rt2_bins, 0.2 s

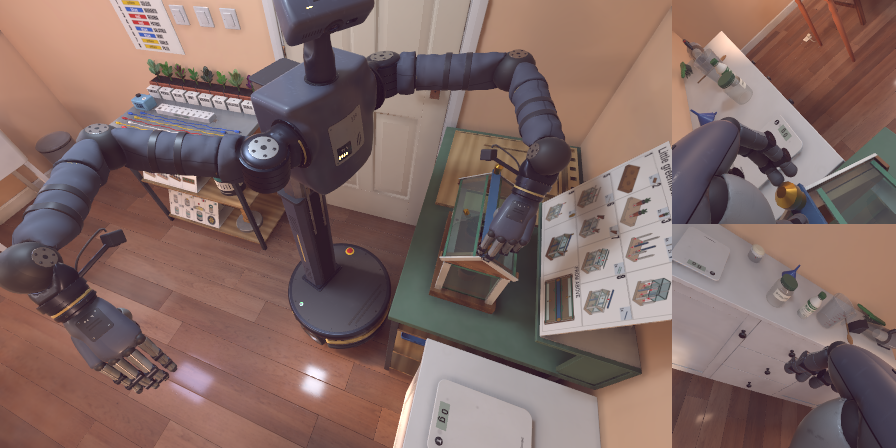R 160 -620 359, 0 0 -100, 100 0 0, 96, tips 15 -12 123, 21 106 124, 4 106 125, -13 107 122, -28 104 102. L 530 -8 283, -5 -2 -100, -12 99 -1, 32, tips 15 -23 124, 24 -70 125, 7 -70 125, -10 -40 65, -22 -39 59. Base. Camera 560 -512 913, -44 43 -79, 77 64 -8

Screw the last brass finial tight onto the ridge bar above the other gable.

0 128 128 128 128 128 128 0 128 128 128 128 128 128 128 128 128 128 128 128 128 128 128 128 128 128 126 127 184 169 128 128 128 128 128 128 128 128 128 128 128 128 128 128 128 128 128 128
